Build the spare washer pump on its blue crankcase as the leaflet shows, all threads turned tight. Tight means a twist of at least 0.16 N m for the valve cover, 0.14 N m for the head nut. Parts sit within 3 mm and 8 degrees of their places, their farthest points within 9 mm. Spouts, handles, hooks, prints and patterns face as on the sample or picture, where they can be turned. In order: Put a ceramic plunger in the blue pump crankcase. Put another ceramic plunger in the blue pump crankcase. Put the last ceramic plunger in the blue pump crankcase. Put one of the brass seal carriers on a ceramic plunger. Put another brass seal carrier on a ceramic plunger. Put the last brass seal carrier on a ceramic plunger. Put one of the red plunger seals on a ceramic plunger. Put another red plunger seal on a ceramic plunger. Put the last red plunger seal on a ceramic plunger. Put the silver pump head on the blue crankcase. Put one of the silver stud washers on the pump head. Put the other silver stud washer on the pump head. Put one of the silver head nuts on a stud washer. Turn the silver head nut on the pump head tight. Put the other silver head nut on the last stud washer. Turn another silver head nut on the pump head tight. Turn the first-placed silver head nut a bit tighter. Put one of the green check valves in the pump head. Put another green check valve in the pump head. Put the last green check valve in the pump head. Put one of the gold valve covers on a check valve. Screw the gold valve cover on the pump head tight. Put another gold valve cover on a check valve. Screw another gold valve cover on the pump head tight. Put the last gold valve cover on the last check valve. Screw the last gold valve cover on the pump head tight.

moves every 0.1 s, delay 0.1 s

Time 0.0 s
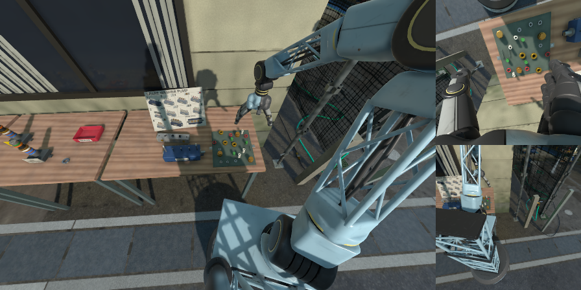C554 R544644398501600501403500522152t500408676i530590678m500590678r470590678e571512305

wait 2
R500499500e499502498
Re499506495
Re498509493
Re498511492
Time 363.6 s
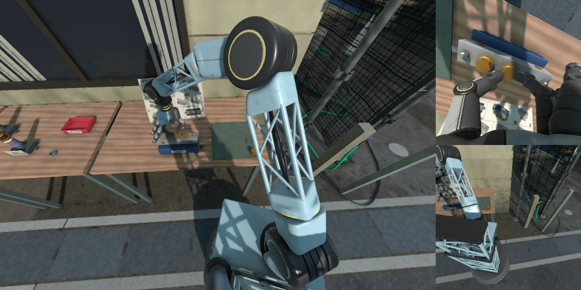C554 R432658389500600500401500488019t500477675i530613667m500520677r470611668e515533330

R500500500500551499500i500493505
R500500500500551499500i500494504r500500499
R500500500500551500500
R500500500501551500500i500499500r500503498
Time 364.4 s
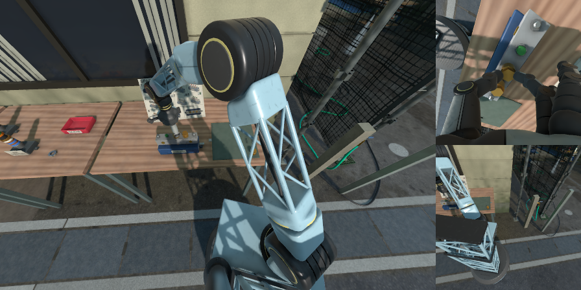C554 R433658389500600500466500594019t500477675i530605672m500520677r470604673e503530319

R500500500500541500500i500501499
R500500500500534500500i500498501
R500500500500527499500i500496502
R500500500500521499500
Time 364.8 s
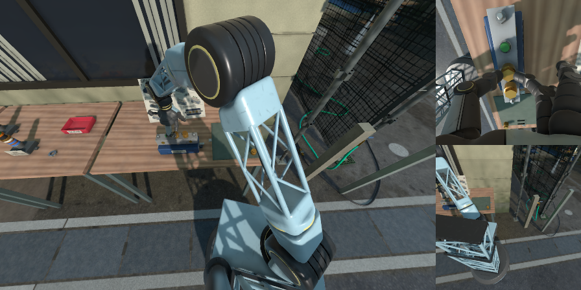C554 R433658389500600500524500597019t500477675i530601674m500520677r470604673e499529316

R500500500500516500500
R500500500500510500500i500498501
hold
hold
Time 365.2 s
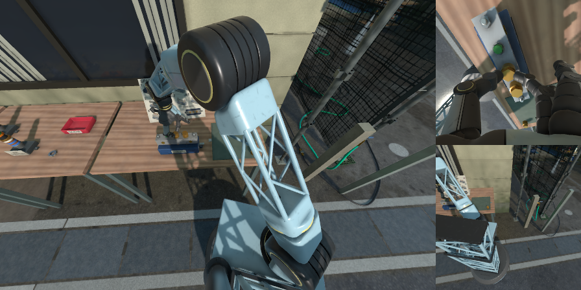C554 R433658389500600500539500592019t500477675i530598675m500520677r470604673e497530315

R500499500t500538480i500499500m500446463r500504497
Rt500518493m500472488r500502499
R500498500t500499500i500501500m500499500r500501500
R501497500m500500501
R503493500m500500499
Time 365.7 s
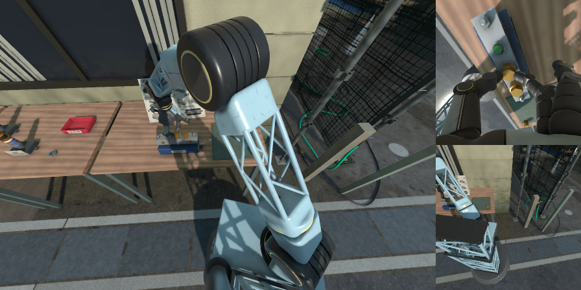C554 R433658389500600500539500592023t500476675i530598675m500522678r470604673e497529314

R507488500t500500499m500500499r500499500
R521484498500499500500t500498500i500503498m500502499r500502499
R535485496500497500500t500494500i500512493m500507500r500509494
R548489495500491500500t500494501i500519488r500514490
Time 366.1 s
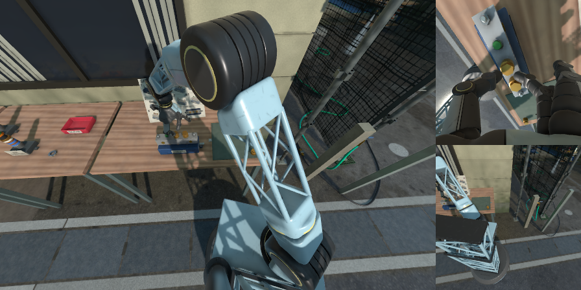C554 R440652388500600500537500593027t500474675i530602673m500524678r470608671e503525312

R554495495500484500500i500519487r500513490
R557501495500479500500m500502501r500510492
R557504495500476500500i500508493
R556506494499475500500t500499500i500505495m500501500r500505496
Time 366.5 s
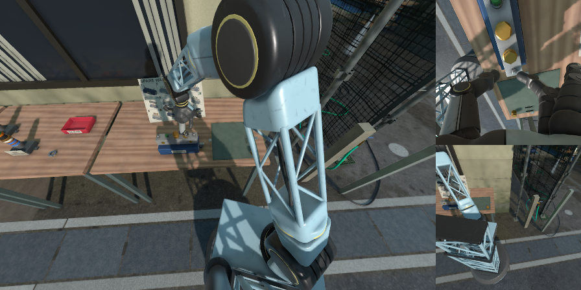C554 R459652387500600501516499599035t500470676i530620661m500528678r470615665e517517308

R556508494499475500500i500504496
R556510495499475500500r500505496
R555510495500475500500r500505496
R556511495500475499500r500505495
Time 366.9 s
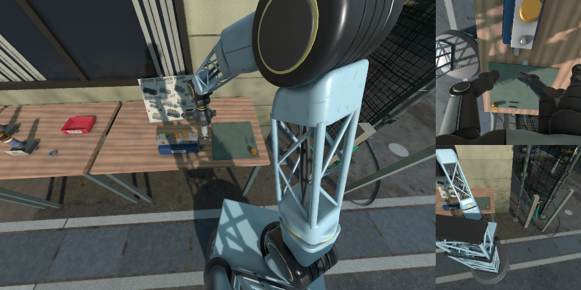C554 R485656385499600500476500597036t500469676i530624657m500529678r470620661e529513307

R555512494500475499500
R555513494500475500500r500505496
R555514495500475500500
R555514495500475500500r500505496
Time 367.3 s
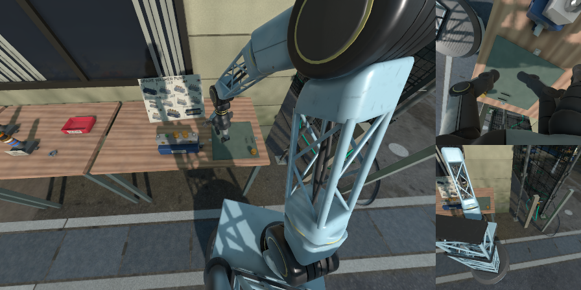C554 R507661382500600501443499582036t500469676i530624657m500529678r470622660e540511307

R554515495500475500500r500504497
R554517495500475499500r500502498
R554518495500475499500
R553520494500476500500
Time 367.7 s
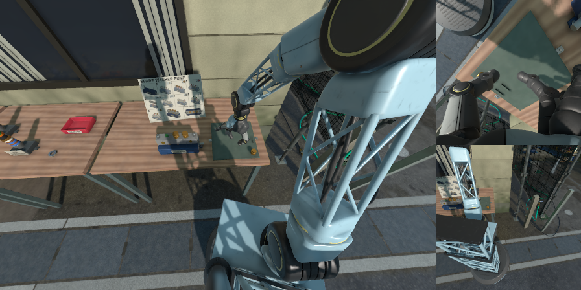C554 R529668381500600501418500557036t500469676i530624657m500529678r470624658e551511308

R552520495500478500500
R548522495500483500500
R540522496500490499500
R527520497500495499500
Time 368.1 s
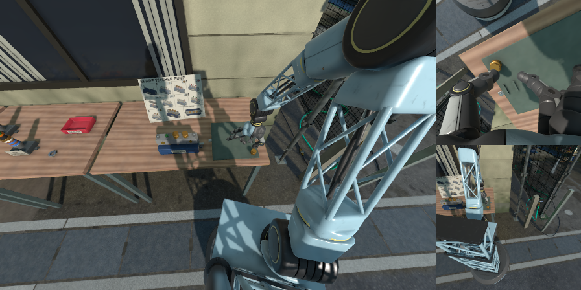C554 R546676379499600500407499537036t500469676i530624657m500529678r470623659e561514312

R515514499
R506508500
hold
hold
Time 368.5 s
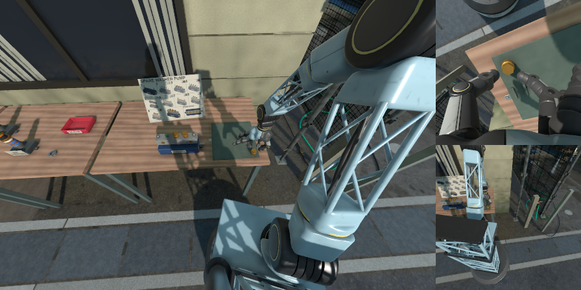C554 R552681378500600500406500534036t500469676i530624657m500529678r470623659e563516315

hold
hold
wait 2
R500506500
R500513500
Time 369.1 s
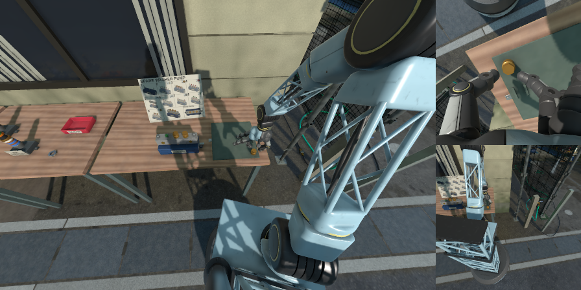C554 R552681379500600501406500534036t500469676i530624657m500529678r470623659e563516316

R499516500
R499513500t500501500m500499500r500502498
R500507499500500500500t500505500m500496500
R500505499
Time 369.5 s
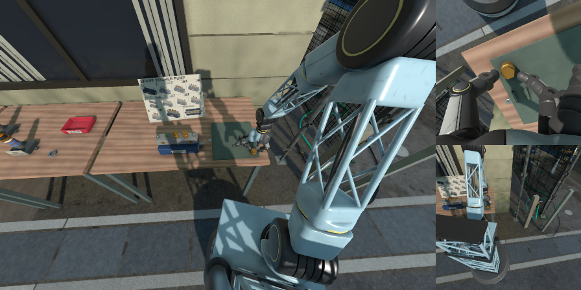C554 R552686378500600500406500535036t500470676i530624657m500528678r470622659e563519320

Rm500496500
R500501500t500504500m500496500
Rt500504500m500496500
Rt500499500m500496500
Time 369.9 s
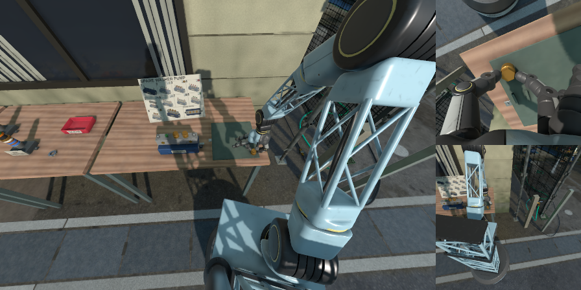C554 R552687378500600500406500535026t500474676i530624657m500524678r470622659e563519320

Rt500502499m500497499
Rt500507498i500497503m500488496r500499500
Rt500514495i500494505m500481492r500496503
Rt500515494i500492506m500479491r500493506
Rt500515495i500492506m500479492r500494504
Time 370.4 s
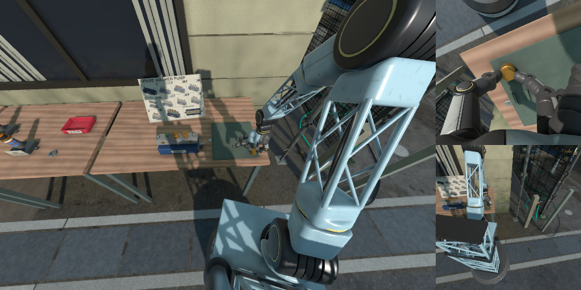C554 R552687378500600500406500535021t500476675i530619661m500521677r470615666e563519320

R499496500i500492506r500495503
R497490500i500492505r500496503
R487482501500499500500i500492505r500492505
R473475502500496500500i500492505
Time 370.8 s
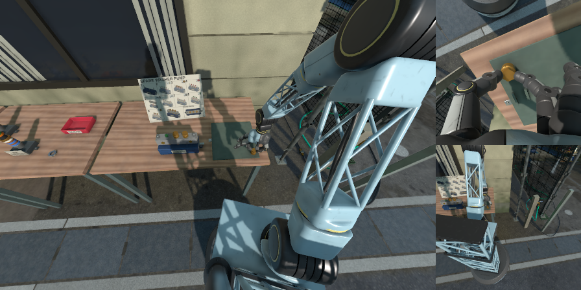C554 R550684378500600500406500534021t500477675i530609668m500521677r470609670e562517318

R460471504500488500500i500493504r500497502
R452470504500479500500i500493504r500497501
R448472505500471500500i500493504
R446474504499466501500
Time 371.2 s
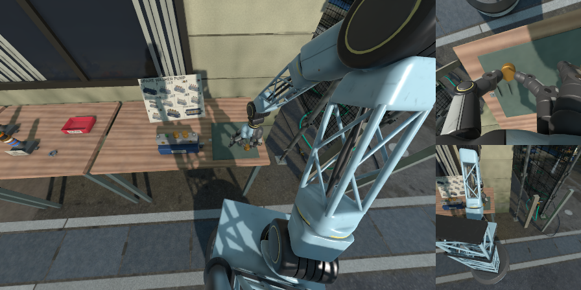C554 R535674380500600501401500515021t500477675i530602672m500521677r470603673e556513312

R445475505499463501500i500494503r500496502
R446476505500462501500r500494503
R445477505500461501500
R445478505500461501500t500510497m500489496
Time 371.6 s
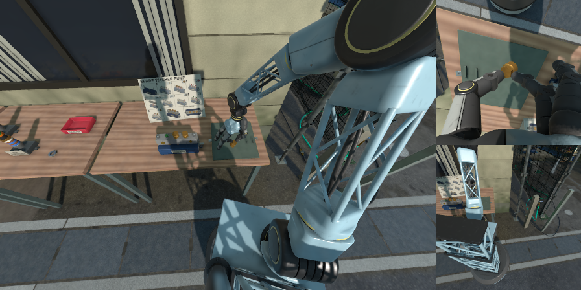C554 R513664381500600500407500463000t500486672i530595676m500506672r470598675e554513311

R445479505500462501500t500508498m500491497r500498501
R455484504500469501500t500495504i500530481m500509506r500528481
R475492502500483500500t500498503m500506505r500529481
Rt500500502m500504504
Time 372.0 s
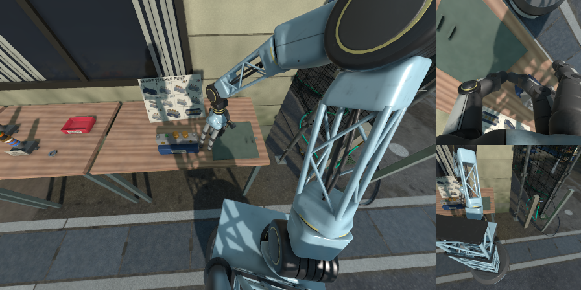C554 R493656383500600500435500424000t500485674i530611668m500509675r470610668e552515315

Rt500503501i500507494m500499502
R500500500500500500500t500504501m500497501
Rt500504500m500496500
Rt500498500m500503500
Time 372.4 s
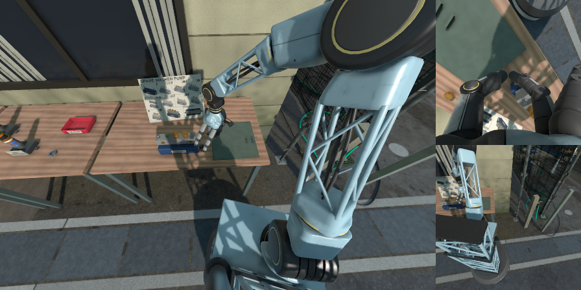C554 R492656383501600500436501423000t500488676i530624657m500509678r470625657e551515315

R501499500t500493500m500508500
Rt500490500m500511500
R500498500t500488500m500512500
Rt500488500m500512500
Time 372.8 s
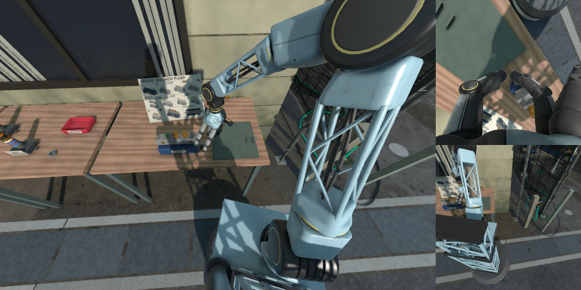C554 R492656383501600500436501423013t500481676i530624657m500518678r470625657e551515315

R500498500t500489500m500510500
Rt500493500m500506500
R500498500
hold
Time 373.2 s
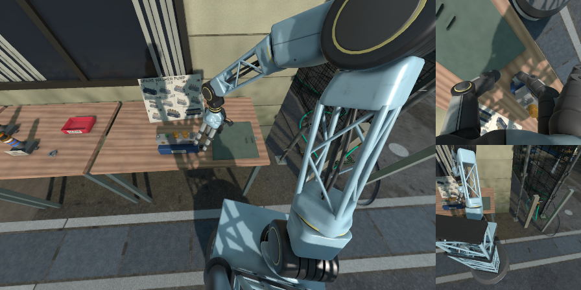C554 R492655383501600500436501423035t500470676i530624657m500528678r470625657e551515315

hold
hold
hold
hold
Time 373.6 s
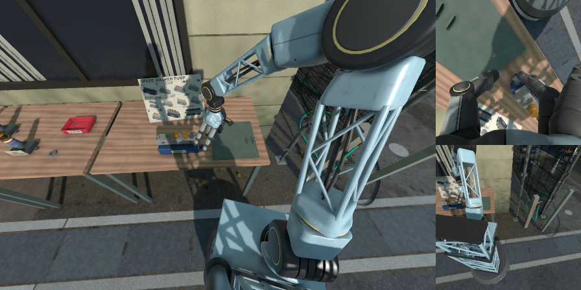C554 R492655383501600500436501423037t500469676i530624657m500529678r470625657e551515314

hold
hold
hold
hold
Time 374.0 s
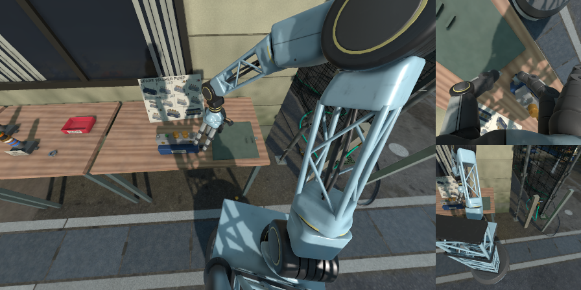C554 R492655383501600500436501423037t500469676i530624657m500529678r470625657e551515314

hold
hold
hold
hold
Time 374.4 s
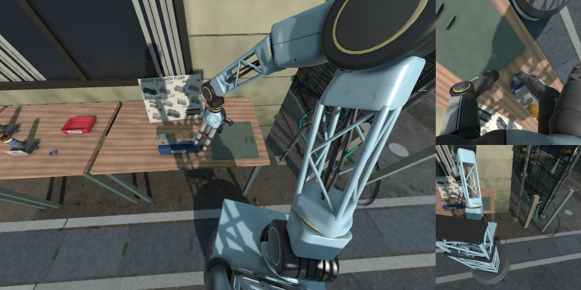C554 R492655383501600500436501423037t500469676i530624657m500529678r470625657e551515314

hold
hold
hold
hold
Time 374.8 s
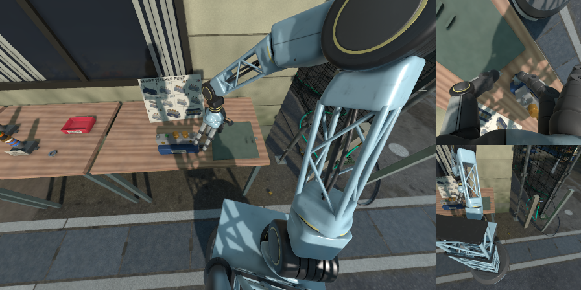C554 R492655383501600500436501423037t500469676i530624657m500529678r470625657e551515314

hold
hold
hold
hold
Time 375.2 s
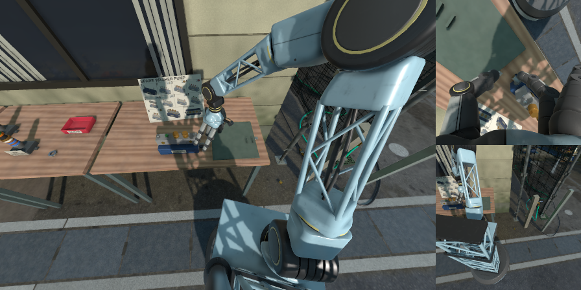C554 R492655383501600500436501423037t500469676i530624657m500529678r470625657e551515314

hold
hold
hold
hold
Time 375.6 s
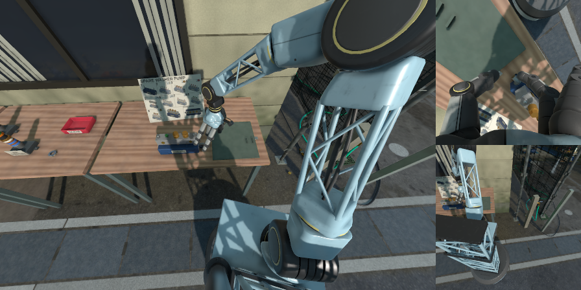C554 R492655383501600500436501423037t500469676i530624657m500529678r470625657e551515314

hold
hold
hold
hold
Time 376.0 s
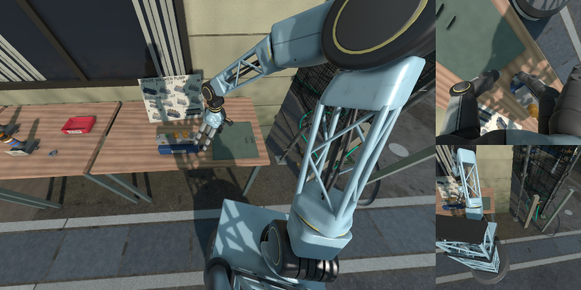C554 R492655383501600500436501423037t500469676i530624657m500529678r470625657e551515314

hold
hold
hold
hold
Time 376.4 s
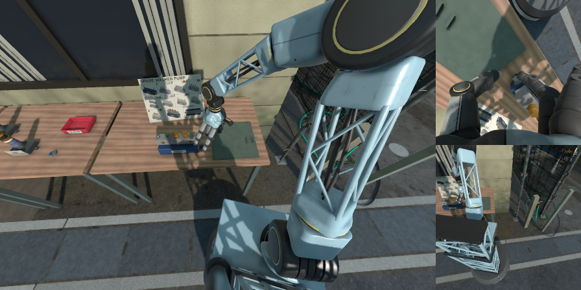C554 R492655383501600500436501423037t500469676i530624657m500529678r470625657e551515314

hold
hold
hold
hold
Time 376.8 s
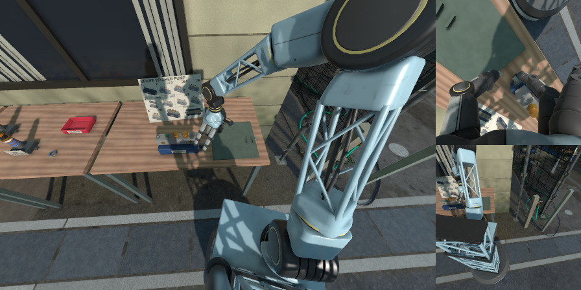C554 R492655383501600500436501423037t500469676i530624657m500529678r470625657e551515314

hold
hold
hold
hold
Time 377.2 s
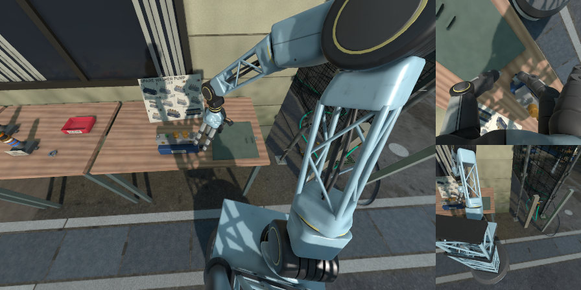C554 R492655383501600500436501423037t500469676i530624657m500529678r470625657e551515314

hold
hold
hold
hold
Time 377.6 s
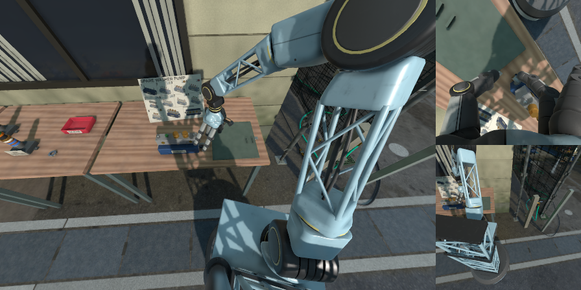C554 R492655383501600500436501423037t500469676i530624657m500529678r470625657e551515314

hold
hold
hold
R501499500
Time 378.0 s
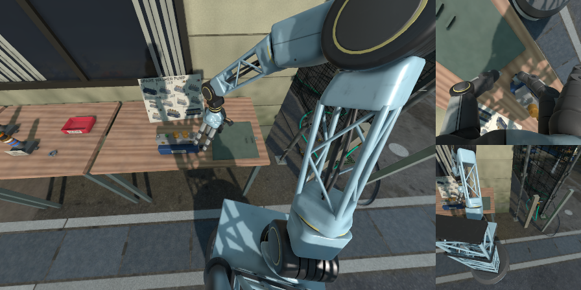C554 R492655383501600500436501423037t500469676i530624657m500529678r470625657e551515314

R503498500500501500500
R509497501500503499500
R516494503500506498500
R523491504500509498500
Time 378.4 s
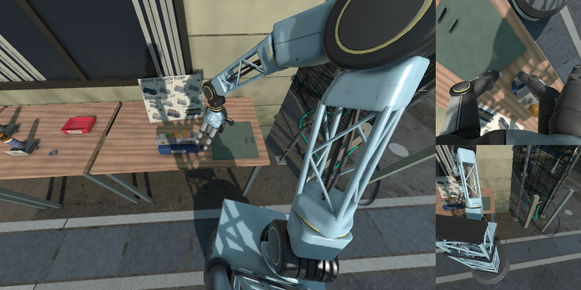C554 R496654384502600500433501426037t500469676i530624657m500529678r470625657e552514313

R530488505500512498500e501492485
R537486504500515497500
R542482504500518496500
R547479503500520496500e502489476
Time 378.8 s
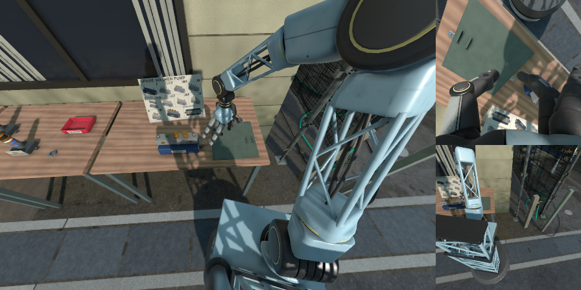C554 R509648385505600500419504441037t500469676i530624657m500529678r470625657e553510306

R552475502501522496500e501488473
R553473499501523497500e501488471
R555471495501524497500e502489470
R555469492501525498500e502490468
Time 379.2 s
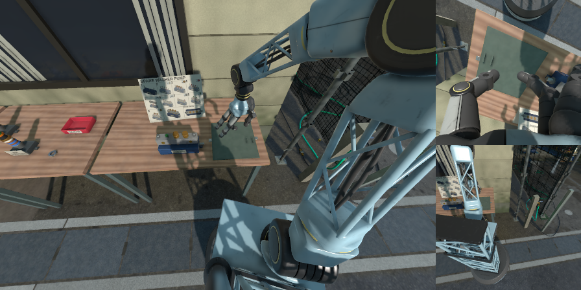C554 R531637385509600499405508469037t500469676i530624657m500529678r470625657e554506294

R554468489501526498500e501490467
R553467487501526499500e500491468
R550468485501526500500
R546468482501525501500
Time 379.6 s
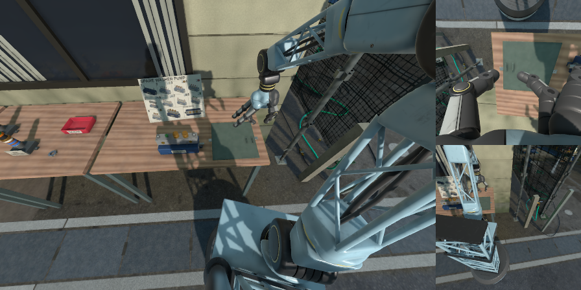C554 R552624380508600498400508506037t500469676i530624657m500529678r470625657e554502280

R543470480501524501500
R538471480501522501500
R534474481501521502500
R529476482502518502500
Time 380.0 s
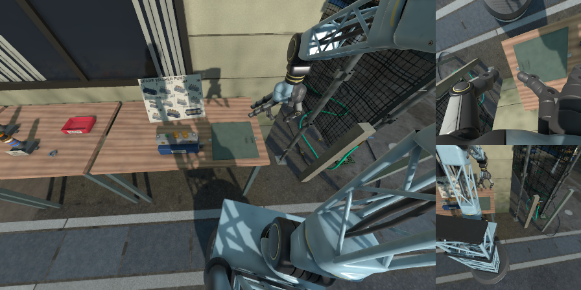C554 R568612372504600498407505537037t500469676i530624657m500529678r470625657e554499268

R525480483501516502500
R520483485501513502500
R515487488501510502500
R511491491501507501500
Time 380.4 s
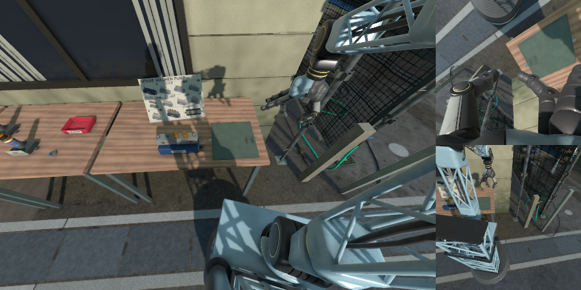C554 R577605366500600500417500555037t500469676i530624657m500529678r470625657e553499260

R506494494500505501500
R503497498
hold
hold
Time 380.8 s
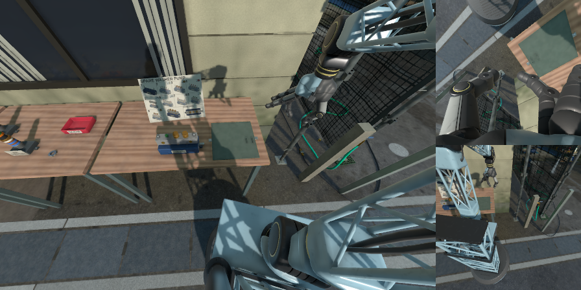C554 R578604365500600500418500558037t500469676i530624657m500529678r470625657e553499258

hold
B500500499
B500500495
B500500489
B500500481
B500500474
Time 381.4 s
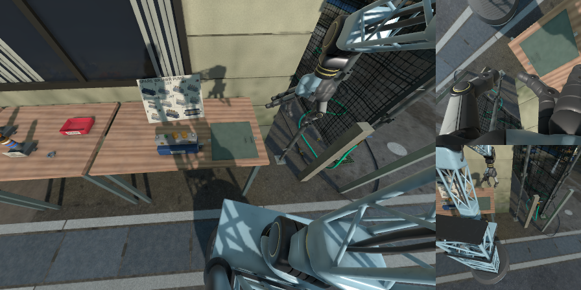C554 R578604365500600500418500558037t500469676i530624657m500529678r470625657e553499258

B500500467
R501500500 B500500461
B500500455
B500500449
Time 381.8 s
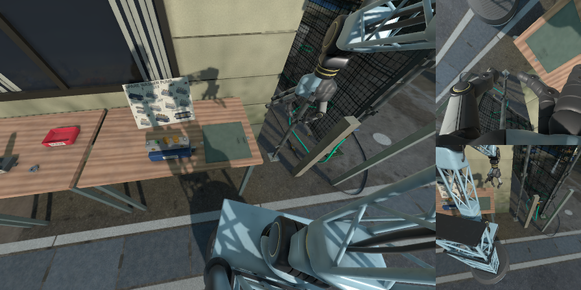C554 R578604365500600500418500558037t500469676i530624657m500529678r470625657e553499258

B500500443
R501500499 B500500438
B500500433
B500500429
